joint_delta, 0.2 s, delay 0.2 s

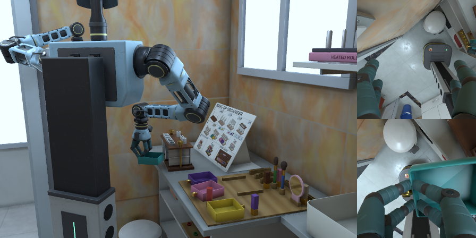R joints 41 23 -84 104 -137 86 -5, 321 -15 78, 1 3 -100, -8 -100 -3, 0, tips 18 -12 128, 19 0 127, -19 5 128, -19 -7 128. L joints 147 82 -122 122 110 -107 131, 353 336 450, 0 0 -100, 0 -100 0, 112, tips 19 66 131, 19 -66 131, -19 -66 131, -19 66 131. Torso joints 861. Base. Camera -952 -696 568, 91 35 -21, 36 -93 -1

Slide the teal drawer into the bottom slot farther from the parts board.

R584301479185576425191500t500523487i500470475m500468475r500534473 L500499501501502500502500 B500500500
